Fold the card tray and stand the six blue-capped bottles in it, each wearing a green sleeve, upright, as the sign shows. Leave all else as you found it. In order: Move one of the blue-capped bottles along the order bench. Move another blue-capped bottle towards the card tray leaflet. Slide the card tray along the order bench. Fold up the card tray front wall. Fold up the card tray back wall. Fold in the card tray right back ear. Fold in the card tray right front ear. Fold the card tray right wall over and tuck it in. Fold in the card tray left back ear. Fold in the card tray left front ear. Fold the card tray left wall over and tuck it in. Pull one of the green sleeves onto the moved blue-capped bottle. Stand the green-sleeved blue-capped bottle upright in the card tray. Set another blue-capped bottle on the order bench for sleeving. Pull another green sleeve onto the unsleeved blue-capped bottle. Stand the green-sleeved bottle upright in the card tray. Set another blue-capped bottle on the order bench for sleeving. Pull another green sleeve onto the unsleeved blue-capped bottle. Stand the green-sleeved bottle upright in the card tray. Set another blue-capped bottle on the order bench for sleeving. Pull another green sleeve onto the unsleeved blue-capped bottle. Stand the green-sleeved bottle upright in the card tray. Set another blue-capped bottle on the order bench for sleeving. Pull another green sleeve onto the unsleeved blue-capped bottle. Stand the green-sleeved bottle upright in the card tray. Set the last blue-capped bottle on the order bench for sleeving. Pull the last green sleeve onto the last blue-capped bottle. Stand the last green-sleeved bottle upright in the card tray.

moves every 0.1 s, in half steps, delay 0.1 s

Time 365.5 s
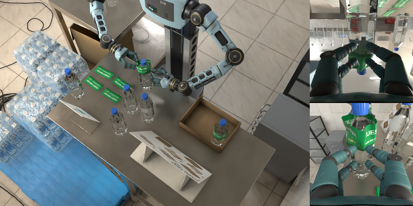C562 R447919535577526441439500421016t519484631i519516631m481516631r481484631e388886640 L471918517424526559439500421016t519516631i519484631m481484631r481516631e578874511

R522504486 L480498518
R514502492
L494500508
R506502500 L498506506
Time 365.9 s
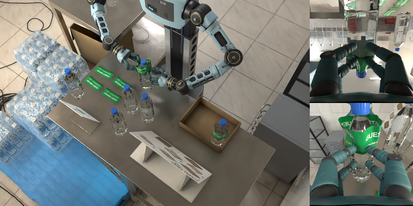C562 R449920534577526441439500421017t519483631i519517631m481516631r481484631e389888638 L469918518423526559439500421016t519516631i519484631m481484631r481517631e577875511

R506506500 L502512504
R506512500t500501500i500499500 L502520504
R506518498 L500526504m500500501r500499501
R504522498t500502500 L500528504r500498501
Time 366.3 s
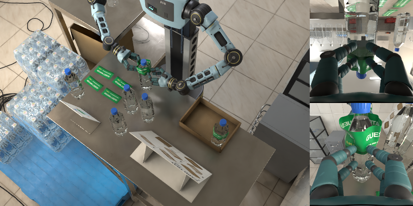C562 R449921534577525441439500421018t519483631i519517631m481516631r481484631e389888638 L469920518423526559439500421016t519516631i519484631m481484631r481517631e577876512

R504524498 L500530506
R504526498i500498500 L500530506
R504526498 L498530506
R504522498i500497499 L498524506r500496499
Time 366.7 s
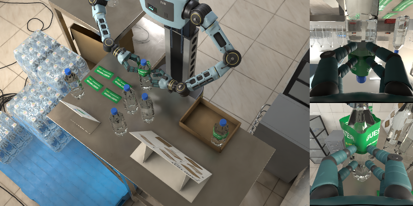C562 R449924534577525441439500420018t519483631i519518632m481516631r481484631e391890638 L470924518423525559439500421016t519516631i519484631m481483632r481518632e576878512

Lr500495499
Rt499503500i500496499
Lr500495499
Rt499503499
Lm500501499
